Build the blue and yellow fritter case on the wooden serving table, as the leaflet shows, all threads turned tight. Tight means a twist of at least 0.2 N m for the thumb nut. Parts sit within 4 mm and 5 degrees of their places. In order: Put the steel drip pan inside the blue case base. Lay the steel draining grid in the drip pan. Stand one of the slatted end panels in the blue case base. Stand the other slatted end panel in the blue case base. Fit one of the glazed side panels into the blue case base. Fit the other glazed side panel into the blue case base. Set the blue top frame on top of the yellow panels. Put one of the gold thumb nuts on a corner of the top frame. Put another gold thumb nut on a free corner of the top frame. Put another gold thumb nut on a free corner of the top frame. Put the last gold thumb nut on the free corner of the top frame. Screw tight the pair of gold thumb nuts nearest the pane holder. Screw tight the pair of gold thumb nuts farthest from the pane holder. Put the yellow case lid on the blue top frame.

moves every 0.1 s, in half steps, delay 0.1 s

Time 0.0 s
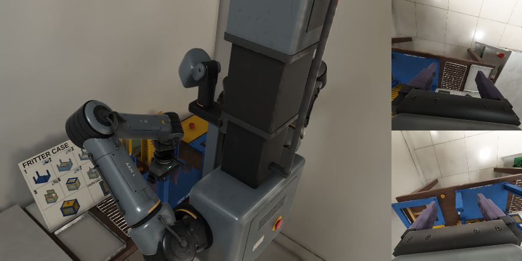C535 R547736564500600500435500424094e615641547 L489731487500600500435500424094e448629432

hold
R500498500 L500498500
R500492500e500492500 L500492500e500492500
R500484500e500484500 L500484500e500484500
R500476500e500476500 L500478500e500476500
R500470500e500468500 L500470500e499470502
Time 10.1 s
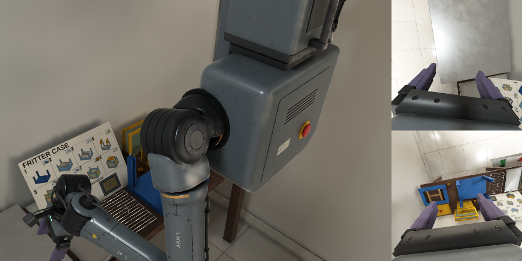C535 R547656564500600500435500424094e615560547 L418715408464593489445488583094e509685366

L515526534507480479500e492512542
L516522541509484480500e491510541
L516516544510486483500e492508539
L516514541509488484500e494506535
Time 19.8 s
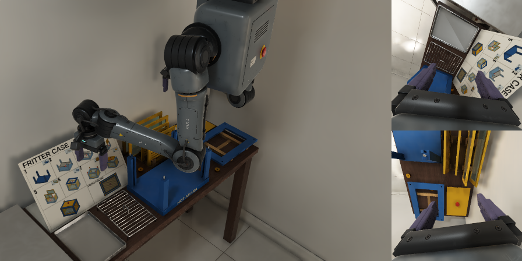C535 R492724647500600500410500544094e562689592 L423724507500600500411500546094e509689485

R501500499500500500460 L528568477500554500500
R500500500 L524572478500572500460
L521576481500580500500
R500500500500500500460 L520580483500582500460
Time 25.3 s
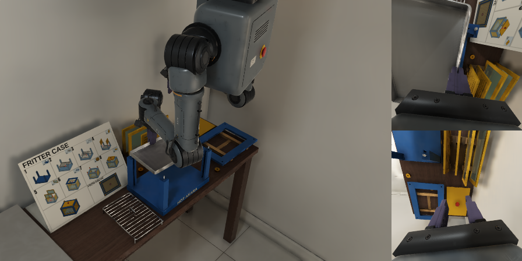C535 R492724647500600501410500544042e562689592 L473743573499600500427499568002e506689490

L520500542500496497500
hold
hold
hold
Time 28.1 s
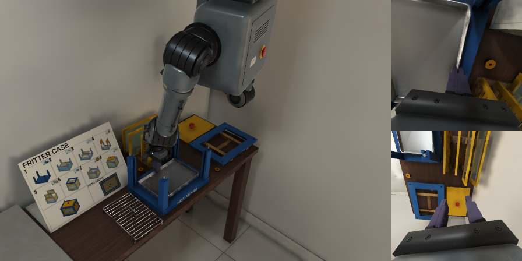C535 R492724647500600500410500544042e562689592 L477792580502600499425503566002e486684509

hold
L500502500
hold
hold
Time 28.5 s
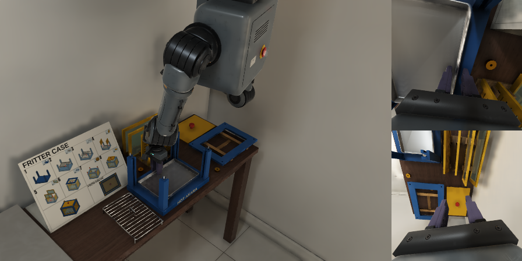C535 R492724647500600500410500544042e562689592 L477792580503600498425503566024e486684510

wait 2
L500468500
L500432500500496500500
L500404494500480500500
L497386489499462501503
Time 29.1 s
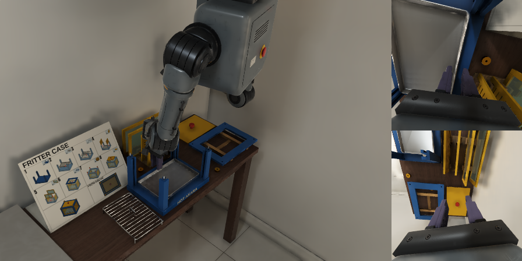C535 R492724647500600500410500544042e562689592 L477782580502600499422503563024e487686504

L490386473499440501500
L481396456499422501506
L471418430497416503500
L463440411497416503507
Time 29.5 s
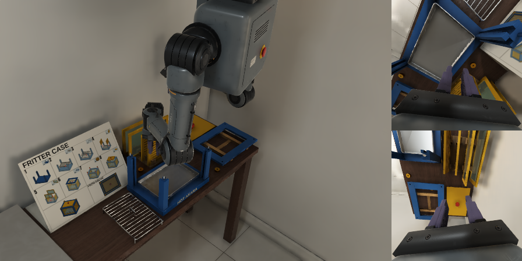C535 R492724647500600500410500544042e562689592 L474758573502600500402502519024e499689491

L458468397499414501500
L456492393499414501500
L453510390500416503500
L453522390500422503500
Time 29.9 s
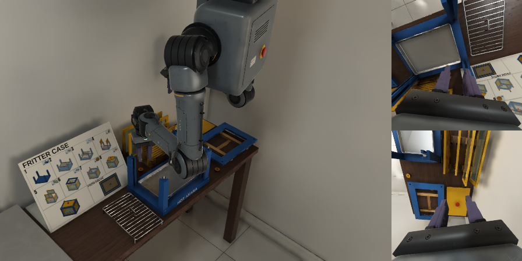C535 R492724647500600500410500544042e562689592 L464752551501600500410501456031e510688476

L455536392499448501500
L455550395499476501500
L459568404500492500500
L468580421500498500500
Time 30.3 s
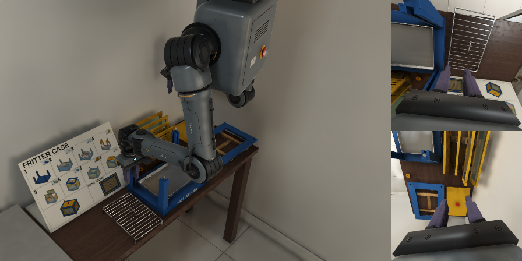C535 R492724647500600500410500544042e562689592 L454762527500600500430500429031e520685470

L481576454
L490562479
L497536492
hold
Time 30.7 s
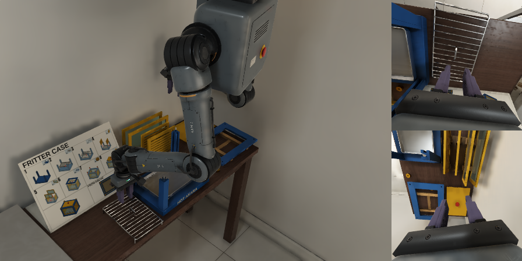C535 R492724647500600501410500544042e562689592 L450777518500600500430500428031e519686471

L500500500
hold
hold
L515500493
L530498487
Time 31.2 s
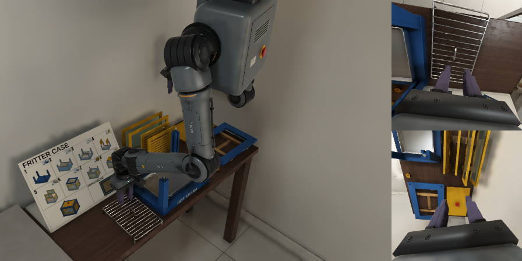C535 R492724647500600500410500544042e562689592 L450777517500600500430500428031e519686471

L535498484
L528498488
L515498493
hold
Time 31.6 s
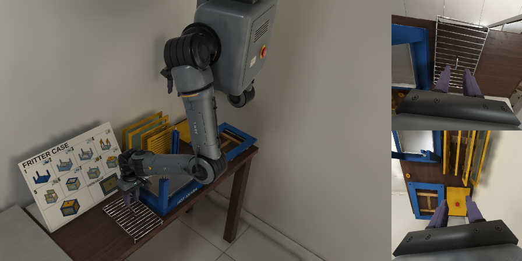C535 R492724647500600500410500544042e562689592 L457777514500600500430500428031e524684467

hold
hold
hold
L500522500
L500542500
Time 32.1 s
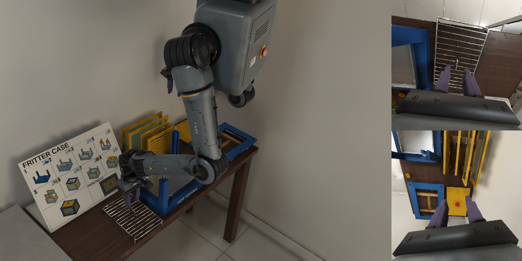C535 R492724647500600500410500544042e562689592 L457777514500600500430500428031e524684467

L500550500
L500550500
L500542500
L500532500500500500469
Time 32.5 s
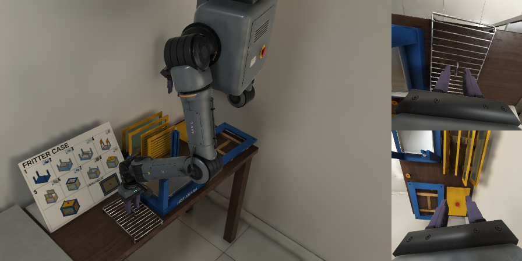C535 R492724647500600501410500544042e562689592 L457787514500600500430500428031e520685469

L500520500
L500510500
hold
hold
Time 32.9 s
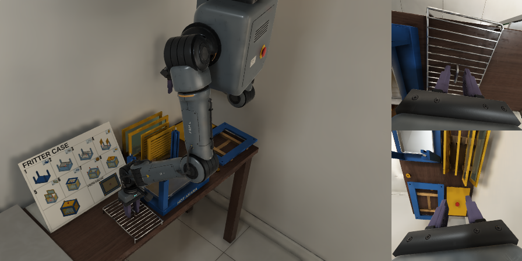C535 R492724647500600501410500544042e562689592 L457792514500600500430500428031e517686470

hold
hold
hold
hold
L500474500
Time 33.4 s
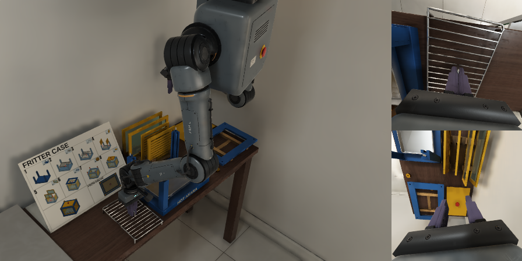C535 R492724647500600500410500544042e562689592 L457792514500600500430500428004e517686470

L500444500
L499416499
L500394500
L500382500
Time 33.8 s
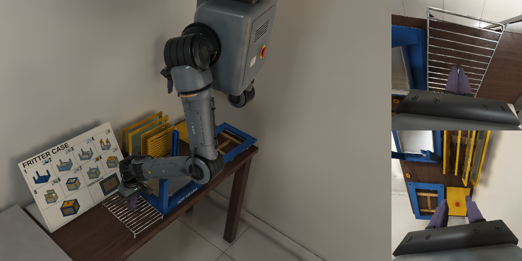C535 R492724647500600500410500544042e562689592 L457781514500600500430500428004e522684468

L500380500
L499378501
L501380504500498500500
L509392517500488500500
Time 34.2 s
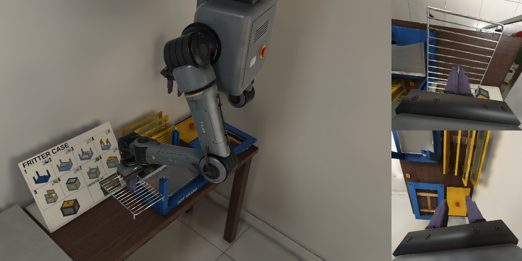C535 R492724647500600500410500544042e562689592 L457754514500600500430500428004e532681467

L520412531500474500500
L526446542500464500500
L529476548500458500500
L529492551500454500500
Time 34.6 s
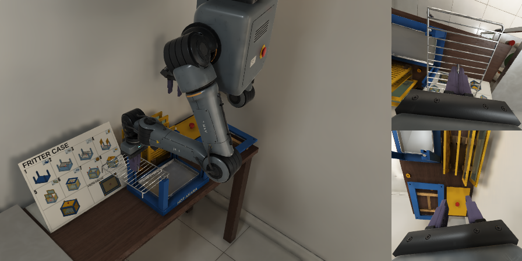C535 R492724647500600500410500544042e562689592 L461735520500600500444500417004e533680465

L530500549501452499500
L532502550501454499500
L533502549500454500500
L532502548500454500500
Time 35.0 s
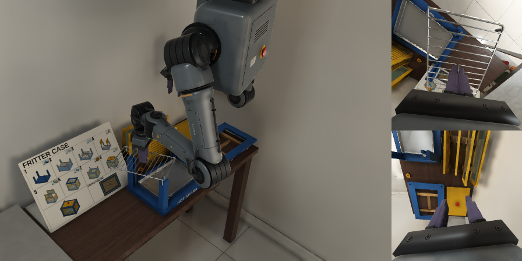C535 R492724647500600501410500544042e562689592 L468735531500600500477500403004e523682459

L532502550503454500500
L532502550503452500500
L530502549500452500500
L532502550500454500500
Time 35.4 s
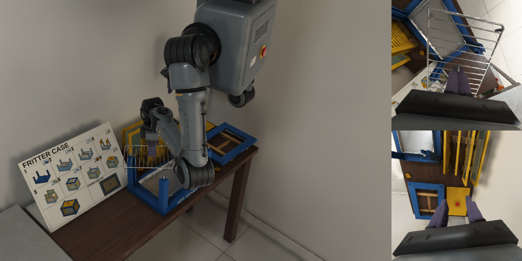C535 R492724647500600501410500544042e562689592 L475735542500600500513500401004e512684459

L532502550500454500500
L532502548501454499500
L532502548501454499500
L533502549500454500500
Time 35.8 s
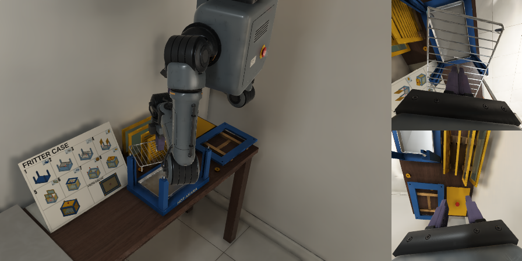C535 R492724647500600501410500544042e562689592 L482736553500600500548500412004e503686465

L532500550500456500500
L530500549500468500500
L529500545501480499500
L516500527503490500500
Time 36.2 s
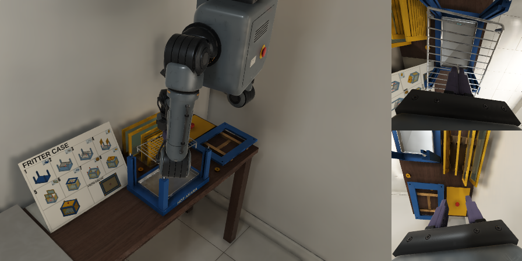C535 R492724647500600501410500544042e562689592 L490737564500600499573500431004e498688475

hold
L499500499500500500500
hold
hold
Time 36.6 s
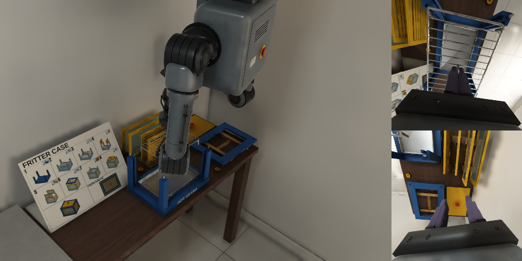C535 R492724646500600500410500544042e562689592 L492737567500600500576500435004e497688478

hold
hold
L501526501
L503554500500502500500
L503576500
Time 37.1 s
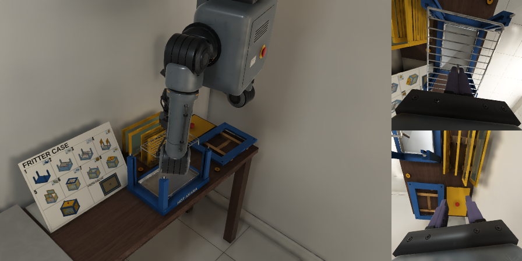C535 R492724647500600500410500544042e562689592 L492739567500600500576500435004e498688478

L500590500
L500596500
L501596499
L500596500
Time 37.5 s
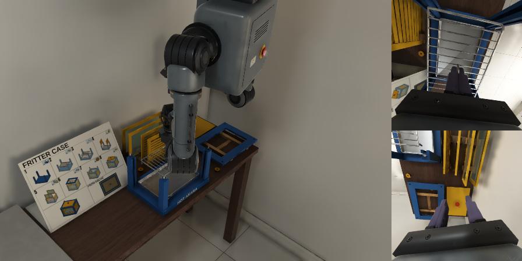C535 R492724647500600501410500544042e562689592 L492759567500600500575500434004e505689480

L500592500
L500576500
L500558500
L500530500
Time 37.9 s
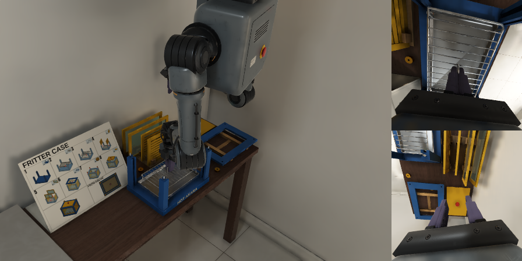C535 R492724647500600501410500544042e562689592 L492779567500600500575500434004e510689486

L500508500
hold
hold
L499502501
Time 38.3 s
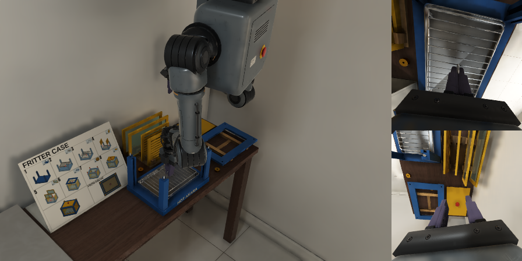C535 R492724647500600500410500544042e562689592 L492783567500600500575500434004e510688488

L497508500500500500528
L497508500
hold
L500502500
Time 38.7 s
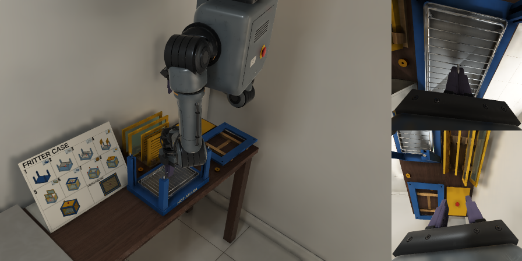C535 R492724647500600500410500544042e562689592 L492784567500600500575500434004e510688489

hold
hold
hold
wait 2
L500470500
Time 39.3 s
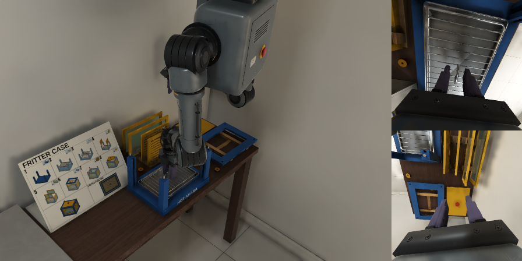C535 R492724647500600500410500544042e562689592 L492785567500600500575500434032e510688489

L500436500e490502468
L499406499
L499388499
L501380501
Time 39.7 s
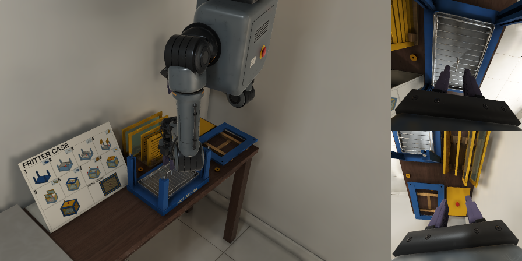C535 R492724646500600500410500544042e562689592 L491768567500600501575501434032e509689483

L500382500
L500404500
L501432499
L501464499
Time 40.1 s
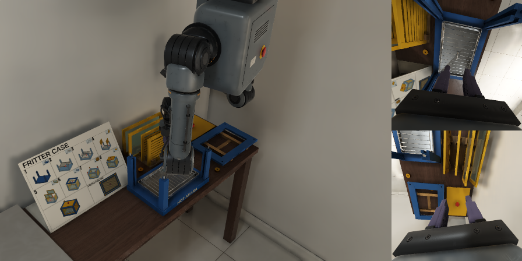C535 R492724647500600500410500544042e562689592 L492745567500600501575501434032e501689478

hold
hold
hold
B500501499
B501504492
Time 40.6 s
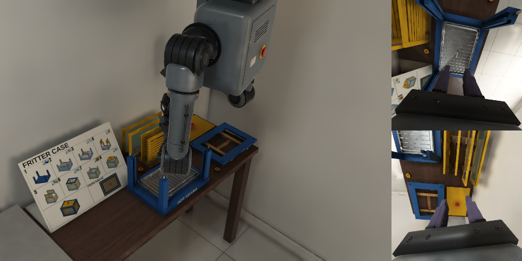C535 R492724647500600500410500544042e562689592 L492743567500600500575500434032e499688478

B502511480
B504519465
B506526452
B507530442
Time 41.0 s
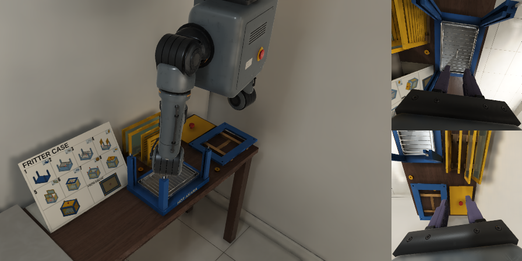C535 R497724645500600500414500551042e563689587 L491743566500600500570500428032e492688477

B508534435
B509537430
B510537429
B510535432
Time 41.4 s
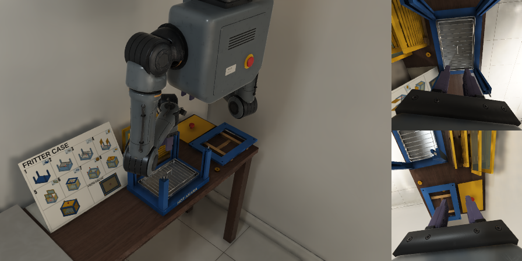C535 R509724639500600500426500568042e562689570 L487743563500600500553500415032e471688476

B508532437
B507528446
B505523457
B504516470
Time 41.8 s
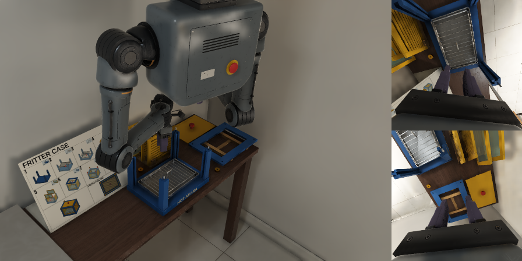C535 R519724632500600500440500580042e557689554 L483743562500600500537500407032e450688479

B502508484
hold
hold
hold
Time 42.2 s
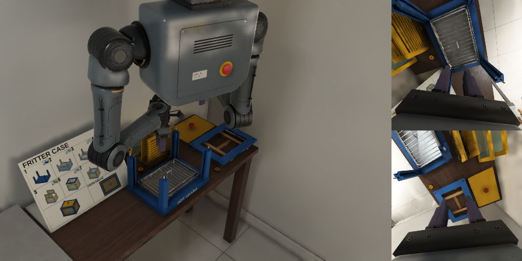C535 R521724631500600501444500583042e555689549 L482743562500600500533500406032e444688481

hold
hold
R478510488500498500497 L470500490500492500500
R454520478500496500490 L436498477500482500500
R431530463500492500500 L406498465500460500500
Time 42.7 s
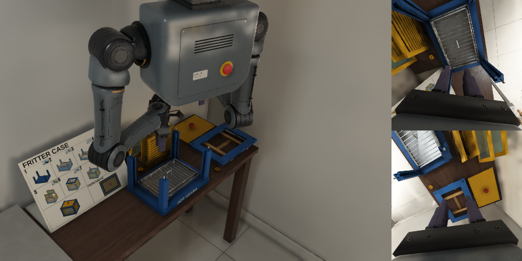C535 R519725630500600501443500582042e556689549 L480743561500600500535500406032e444688479

R418536458500490500485 L390498463500440500500
R411540454500488500500 L381500458500432500500
R407542453499486502500 L379500456500428500500
R408544455499486502500 L379498456498428501500
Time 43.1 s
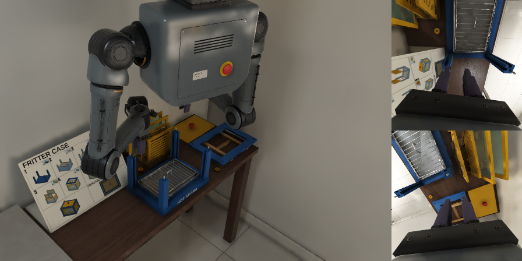C535 R502732621501600501437500578027e558689550 L456742553501600501569500428032e443686465

R412546456500486500500 L379498458498428501500
R416552459500488500500 L378498459499428502500
R425556462499488502500 L381498458499428502500
R447552474499492502500 L381498458499430502500
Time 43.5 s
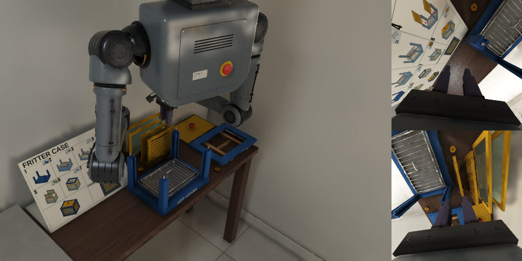C535 R482743611501600500429500571027e554689556 L429742543500600500597500475032e449685459

R471542486499496502500 L384500461500434500500
R487524494 L407500469500454500500
L434500476498478499500
L464500488499492502500
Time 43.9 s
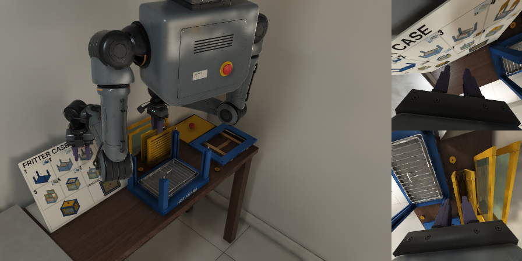C535 R474752607500600500426500568027e550689558 L405741535500600501598499521032e453686465

L490500497499498502500
hold
L499500502
hold
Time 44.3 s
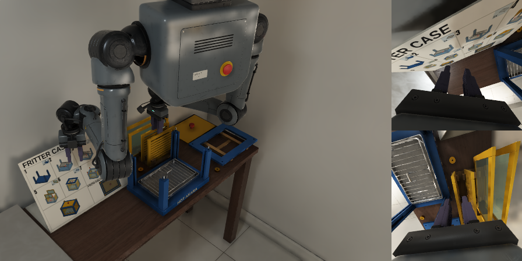C535 R474752607500600500426500568027e550689558 L400741533500600500597500525032e452687466

hold
R500530500 L500500500
R501560502
R502574501
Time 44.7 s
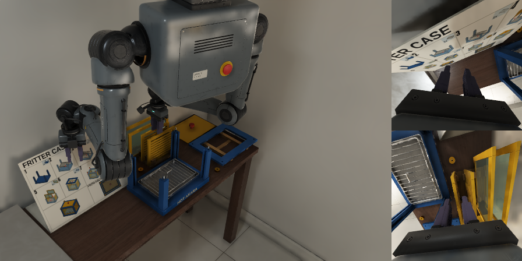C535 R474755607500600500427500568027e550689558 L400741533500600500597500525032e452687466

R500576500500502500500
R500564500
R500546500500500500481
R500526500
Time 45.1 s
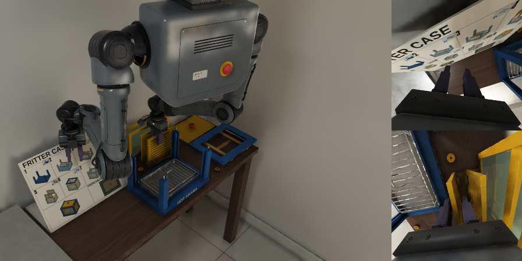C535 R474771607500600500427500568027e546689560 L400741533500600500597500525032e452687466

R498512499e502500507
Re504500507
R502500501
hold
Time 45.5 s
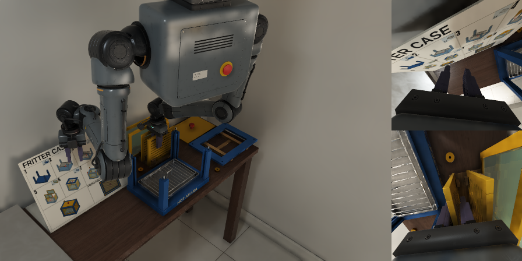C535 R474775608500600500427500568013e546689561 L400741533500600500597500525032e452687466

hold
hold
hold
R500474500
R500446500
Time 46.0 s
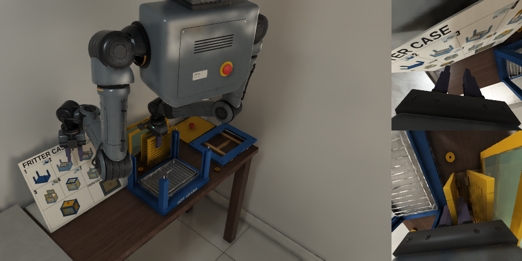C535 R474774607500600500427500568012e546689561 L400741533500600500597500525032e452687466

R499428496500496500500
R500420485500488500500
R500422469500472500500
R502430455500458500500
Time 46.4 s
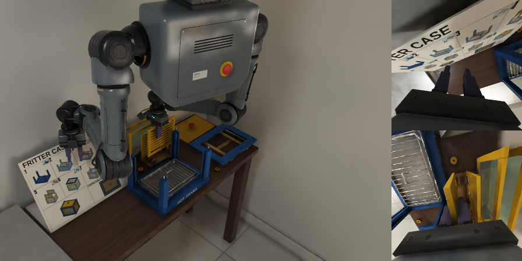C535 R474758605500600500422500563012e550689558 L400741533500600500597500525032e452687466

R501438442500452500500
R500448438499452498500
R501456434499450498500
R501458432500450500500
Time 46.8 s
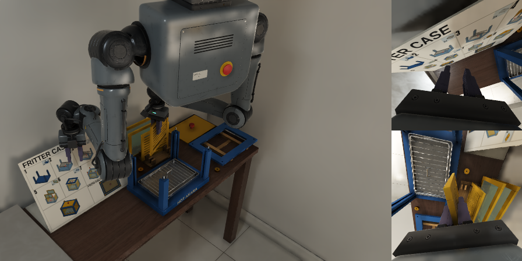C535 R474744592500600500405500531012e555689554 L400741533500600500597500525032e452687466

R502462428500452500500
R501464428498452499500
R499466427498452499500
R501468426500452500500e507496473
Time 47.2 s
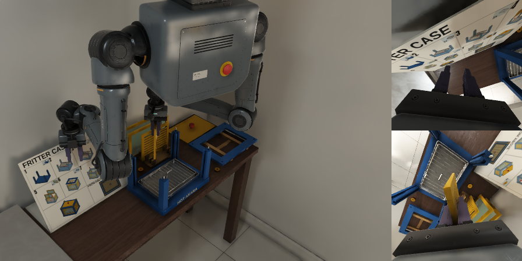C535 R475736576500600500400500493012e560689549 L400741533500600500597500525032e452687466

R501470426500452500500e507496475
R501470426498452499500
R501470426498452499500
R500472423500452500500
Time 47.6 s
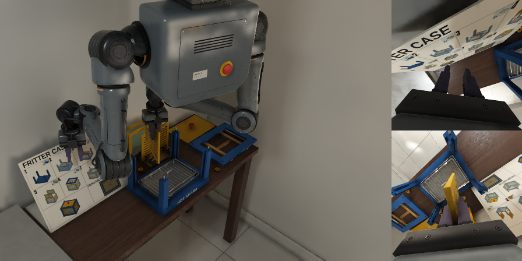C535 R475729560500600500410500456012e561688544 L400741533500600500597500525032e452687466

R500472421500452500500
R500474423500456500500
R501482428498468499500
R501490440498482499500
